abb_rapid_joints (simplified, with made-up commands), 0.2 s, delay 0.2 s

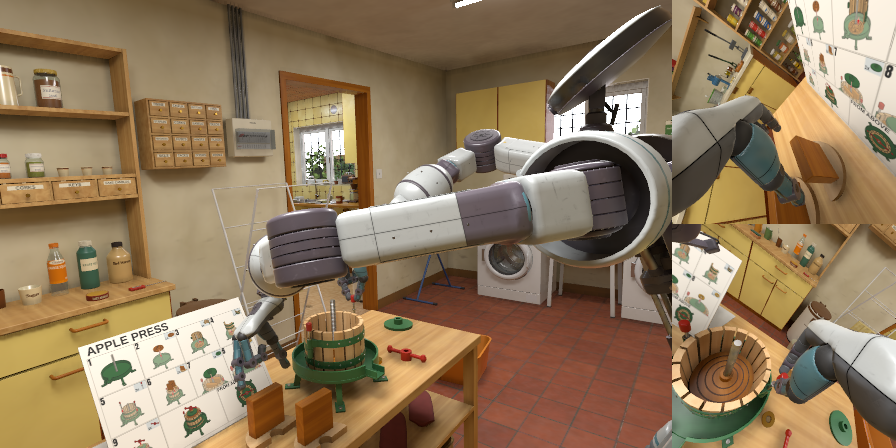R joints 125 12 -118 102 -121 57 -86, 691 166 241, -2 2 -100, 98 21 -2, 1, tips 23 43 153, 24 73 155, 9 56 78. L joints 100 61 -99 92 66 -111 123, 616 533 158, -33 -3 -94, 15 -99 -2, 77, tips 21 8 153, 21 -124 154, 9 -54 93. Torso joints 502. Camera -216 1003 628, 75 -65 -14, -66 -75 -5
T_ROB_R: MoveAbsJ [124.6,11.7,-117.6,102.3,-121.1,57.4,-86.2], v10, fine, tool0;
T_ROB_R: g_MoveTo 1.2;
T_ROB_R: Set_thumb [22.6,42.7,152.7];
T_ROB_R: Set_index [24.2,72.5,154.7];
T_ROB_R: Set_middle [8.7,56.1,78.1];
T_ROB_L: MoveAbsJ [100.5,61.0,-98.7,91.6,65.9,-111.4,122.9], v10, fine, tool0;
T_ROB_L: g_MoveTo 76.8;
T_ROB_L: Set_thumb [21.1,8.3,153.1];
T_ROB_L: Set_index [21.2,-123.5,154.1];
T_ROB_L: Set_middle [8.8,-54.4,92.7];
Set_torso [502.4];

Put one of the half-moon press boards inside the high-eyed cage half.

T_ROB_R: MoveAbsJ [123.8,11.6,-118.0,102.4,-122.5,57.4,-85.3], v40, fine, tool0;
T_ROB_R: g_MoveTo 0.0;
T_ROB_R: Set_thumb [24.2,56.9,148.6];
T_ROB_R: Set_index [26.9,56.9,150.0];
T_ROB_R: Set_middle [8.7,56.1,78.0];
T_ROB_L: g_MoveTo 76.9;
T_ROB_L: Set_thumb [21.3,8.0,153.1];
T_ROB_L: Set_index [21.3,-123.8,154.0];
T_ROB_L: Set_middle [8.8,-54.5,92.4];
